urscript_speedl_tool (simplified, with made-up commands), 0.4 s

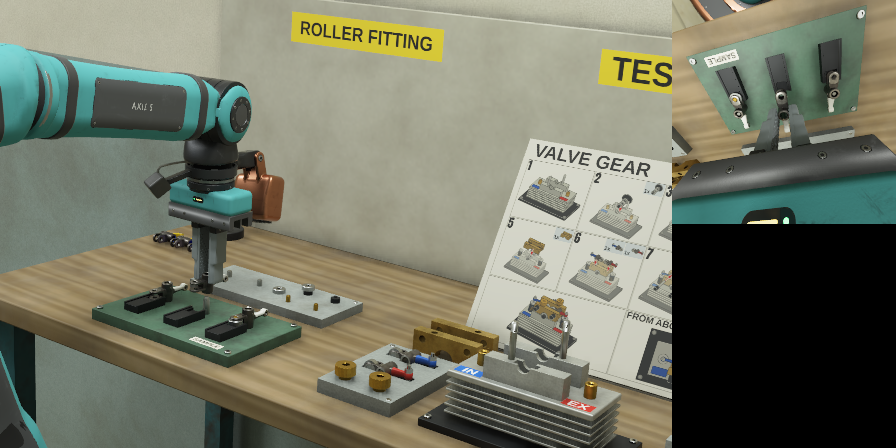R -147 475 1458, 0 100 0, -81 0 59, 15. Camera 551, 2 26 96, 100 -6 0

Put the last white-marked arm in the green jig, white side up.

speedl(in_tool([0.002, -0.001, 0.007, 0.00, 0.00, 0.00]), a=5)
rq_move(255)
